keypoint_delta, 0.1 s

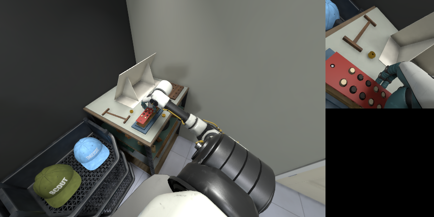R -79 523 501, 6 99 9, -88 1 47, 52, tips 15 12 124, 24 79 125, 7 79 125, -10 42 56, -22 42 51. Base. Head -46 45. Camera 603, 1 72 69, 100 -1 0

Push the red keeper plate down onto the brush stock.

R500502500486500506512500493t501510499i500496500m500495499r500499500l501500500 B500500500
